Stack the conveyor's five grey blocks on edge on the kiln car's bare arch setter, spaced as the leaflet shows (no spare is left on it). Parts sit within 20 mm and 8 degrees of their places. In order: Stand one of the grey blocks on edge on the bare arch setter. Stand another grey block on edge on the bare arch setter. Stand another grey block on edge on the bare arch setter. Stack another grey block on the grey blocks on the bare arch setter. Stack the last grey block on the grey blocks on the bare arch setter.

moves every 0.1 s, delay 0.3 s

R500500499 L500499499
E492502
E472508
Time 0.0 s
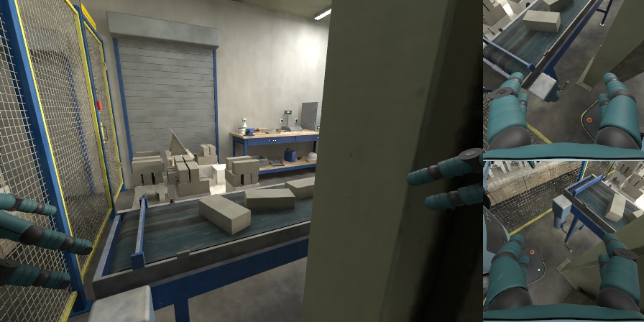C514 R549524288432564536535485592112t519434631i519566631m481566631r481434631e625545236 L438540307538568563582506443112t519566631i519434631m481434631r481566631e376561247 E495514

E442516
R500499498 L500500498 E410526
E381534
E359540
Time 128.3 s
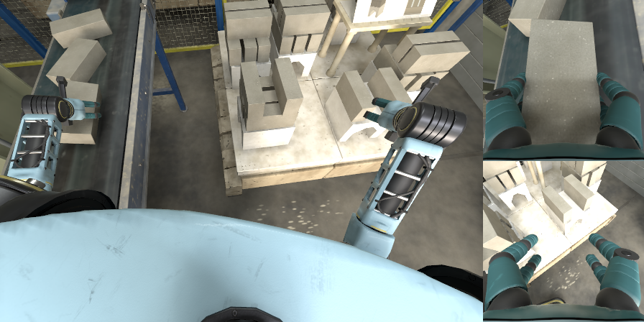C566 R602611334535570562587500451073t518455631i519545631m481545631r481455631e559615241 L361641365460571558591539515094t519553631i519443631m481440630r481553632e399599259 E512566

L530506505496500528500
L523503504498500518500
L516500502500500507500
hold
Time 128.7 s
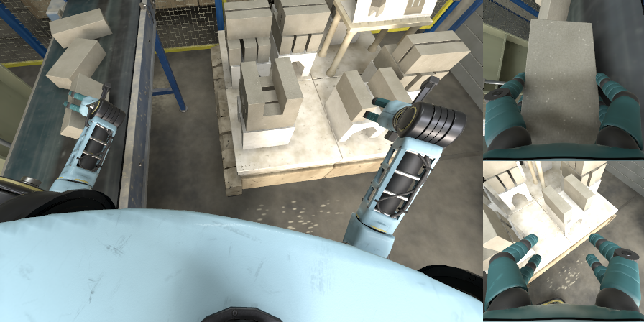C566 R601611334535570562587500451073t518455631i519545631m481545631r481455631e559615241 L371641366427544553556582509094t519552631i519443631m481440630r481553632e408605262 E512566

hold
hold
L507498500
Lt500479501i500537500m500535503r500471501
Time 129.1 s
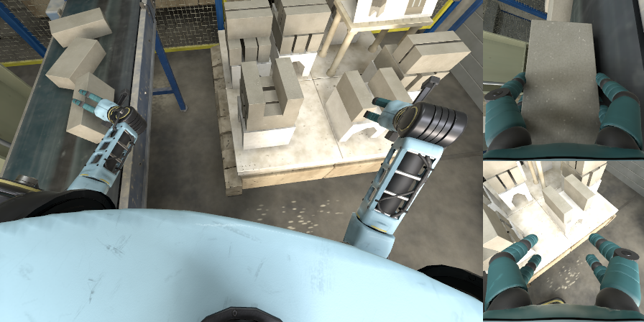C566 R602611334535570562587500451073t518455631i519545631m481545631r481455631e560615240 L375642367420532551541591507094t518553631i519443631m481440630r481551632e413607264 E512566

L509498500t500493501i500512502m500512503r500490502
L510497501t500501500i500499500m500499500r500501500
L515495501t500503500i500497500m500498500r500504500
L519492502t500505500i500496500m500497501r500507500
L523490502t500510500i500495501m500498502r500512500
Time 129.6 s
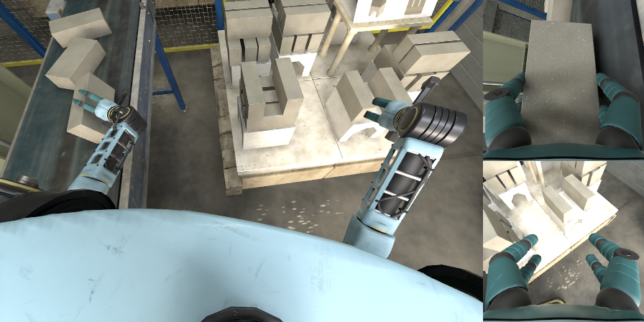C566 R602611334535570562587500451073t518455631i519545631m481545631r481455631e560615240 L376642367420532551541591507096t518553631i519441631m481438629r481551632e413607264 E512566

L522489502500499497500t500507500i500497501m500499503r500512499
L513488501499498491500i500501501m500502502r500510499
L503485499497496484500m500505501r500507498
L495482498496495478500i500502500r500500499e496497506
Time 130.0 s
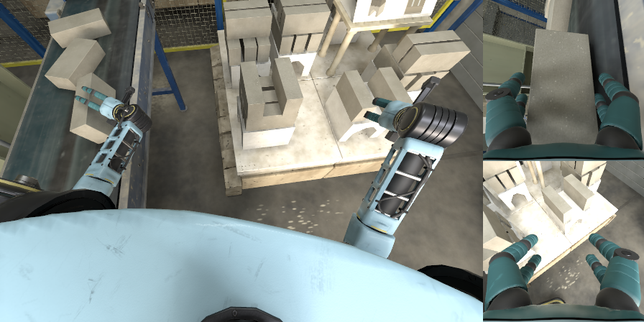C566 R602611333535570562587500451073t518455631i519545631m481545631r481455631e559615240 L381640367421532552542591507110t518561631i519435631m481433630r481559632e413607264 E512566

L491481497495494475500r500497500e495495509
L493484498496495479500r500496501
L495489498497497486500
hold
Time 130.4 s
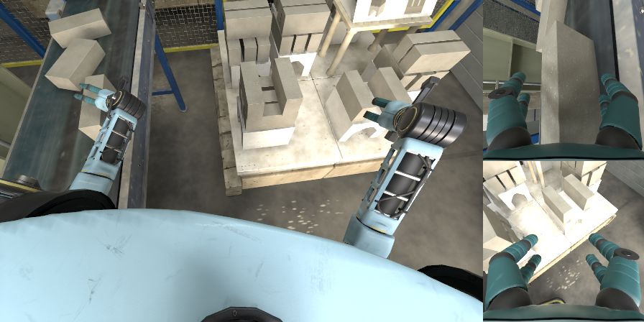C566 R601611333535570562587500451073t518455631i519545631m481545631r481455631e559615240 L382635367427550547559581507109t518563631i519437631m481437631r481566630e414608265 E512566

hold
L500498499500500499500
hold
hold
